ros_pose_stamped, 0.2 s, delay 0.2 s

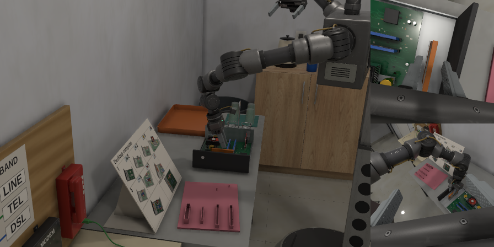R 332 25 667, 26 83 -50, 95 -30 -1, 110. L 491 254 111, -34 -8 -94, -23 97 0, 33. Base. Camera -127 1975 893, 40 -85 -35, -90 -43 1
right_pose: {position: {x: 0.3320, y: 0.0248, z: 0.6675}, orientation: {x: -0.700, y: -0.510, z: -0.401, w: 0.299}}
right_gripper: {position: 0.1100}
left_pose: {position: {x: 0.4909, y: 0.2544, z: 0.1113}, orientation: {x: 0.114, y: -0.978, z: 0.023, w: 0.175}}
left_gripper: {position: 0.0334}
base: {forward: 0.0000, left: 0.0000, turn_left: 0.000}

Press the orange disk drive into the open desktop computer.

right_pose: {position: {x: 0.3313, y: 0.0253, z: 0.6677}, orientation: {x: -0.700, y: -0.510, z: -0.402, w: 0.299}}
left_pose: {position: {x: 0.4553, y: 0.2550, z: 0.1799}, orientation: {x: 0.114, y: -0.977, z: 0.022, w: 0.179}}
left_gripper: {position: 0.0596}
base: {forward: 0.0001, left: 0.0000, turn_left: 0.000}
